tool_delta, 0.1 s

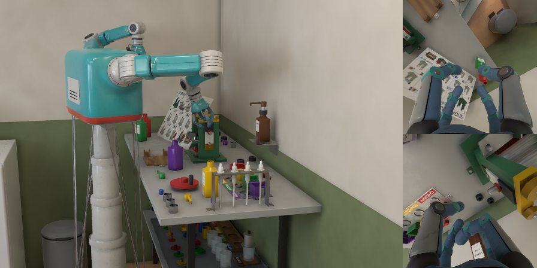R 22 449 2342, 35 93 15, 85 -38 38, 30, tips 0 -22 123, -17 0 87, 0 22 123, -25 0 123. L -335 232 2748, -1 100 0, -94 -1 -34, 41, tips 0 27 123, 27 0 123, 0 -27 123, -27 0 123. Base. Camera 646, 0 21 98, 100 0 0

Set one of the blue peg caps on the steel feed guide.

R442509517504503494501t500500500i500500500m500500500r499500500 L500500500500500500501t500500499i500500500m500500500r500500500 B500500500
